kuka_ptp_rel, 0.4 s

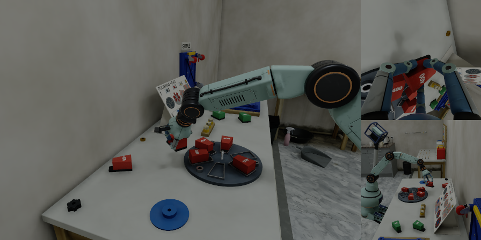R joints 3 25 73 -34 44 90, 682 -133 114, 45 -42 -79, 16 -83 53, 38, tips 0 -17 144, 13 7 146, -43 24 148. Torso joints 87. Base. Camera 396 573 499, 31 -88 -36, -94 -34 0

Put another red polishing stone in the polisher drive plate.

PTP_REL {A1 -5.15, A2 -4.72, A3 8.30, A4 -7.46, A5 17.15, A6 32.51}
GRIP(23.2)
